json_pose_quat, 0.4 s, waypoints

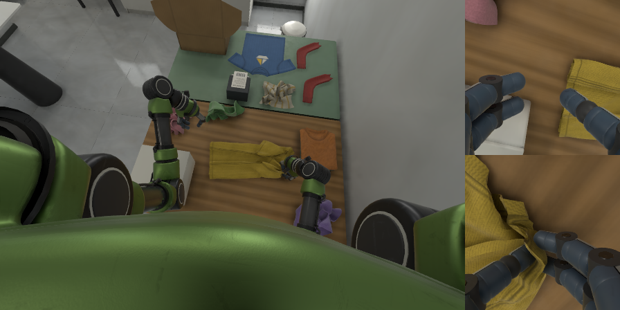R 352 -209 27, 0 0 -100, -76 -65 0, 0, tips 0 -13 144, 12 1 145, -12 -1 146. L 467 241 173, -1 1 -100, 18 -98 -1, 30, tips 0 24 146, 12 -23 147, -12 -23 146. Base. Camera 87 9 871, 35 5 -93, 15 -99 0
{"right": {"position": [0.352, -0.209, 0.027], "rotation": [0.001, 0.907, -0.421, 0.002], "gripper": 0.000, "thumb": [0.000, -0.013, 0.144], "index": [0.012, 0.001, 0.145], "middle": [-0.012, -0.001, 0.146]}, "left": {"position": [0.467, 0.241, 0.173], "rotation": [0.005, -0.996, -0.088, 0.003], "gripper": 0.030, "thumb": [0.000, 0.024, 0.146], "index": [0.012, -0.023, 0.147], "middle": [-0.012, -0.023, 0.146]}, "base": [0.000, 0.000, 0.000]}

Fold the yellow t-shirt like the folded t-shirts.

{"right": {"position": [0.352, -0.209, 0.021], "rotation": [-0.001, 0.909, -0.418, 0.001], "gripper": 0.001, "thumb": [0.000, 0.016, 0.127], "index": [0.012, -0.019, 0.133], "middle": [-0.012, -0.024, 0.132]}, "left": {"position": [0.466, 0.242, 0.173], "rotation": [0.004, -0.996, -0.084, 0.003]}}
